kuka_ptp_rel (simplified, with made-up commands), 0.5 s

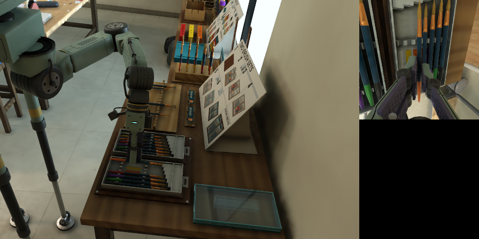R joints -67 93 82 139 -106 -69 -71, 542 -119 863, 0 -42 -91, 0 -91 42, 6. Torso joints 619. Base. Camera 661 -756 1517, 1 79 -61, 99 6 10

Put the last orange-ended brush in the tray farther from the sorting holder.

PTP_REL {A1 1.07, A2 -0.88, A3 2.31, A4 0.23, A5 2.71, A6 1.33, A7 -0.99}
GRIP(0.0)
